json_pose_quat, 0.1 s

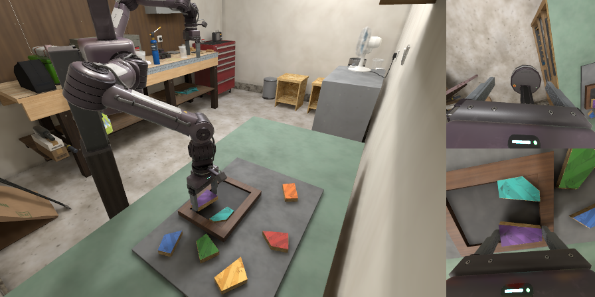R 157 -557 67, 0 -1 -100, -95 -30 0, 90. L 495 130 434, 0 0 -100, 0 -100 0, 110. Base. Camera -109 -1083 638, 47 71 -53, 83 -55 -1
{"right": {"position": [0.157, -0.557, 0.067], "rotation": [0.001, 0.806, -0.592, 0.003], "gripper": 0.090}, "left": {"position": [0.495, 0.130, 0.434], "rotation": [0.001, -1.000, 0.000, 0.001], "gripper": 0.110}, "base": [0.000, 0.000, 0.000]}

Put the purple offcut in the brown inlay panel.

{"right": {"position": [0.157, -0.557, 0.063], "gripper": 0.081}, "left": {"rotation": [0.000, -1.000, 0.000, 0.000]}}
